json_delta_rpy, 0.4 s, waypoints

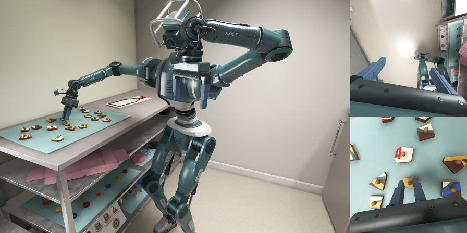R 502 -496 918, 39 10 -91, 24 -97 0, 22. L 318 375 1180, 0 0 -100, 0 -100 0, 110. Base. Camera 755 809 1335, -62 -71 -32, -76 65 3

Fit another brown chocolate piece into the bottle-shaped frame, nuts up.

{"right": {"position": {"x": -0.2, "y": -0.5, "z": -21.1}}, "left": {"position": {"x": 0.1, "y": 0.0, "z": 0.0}}, "base": {"forward": -0.2, "left": -0.1, "turn_left": 0.0}}
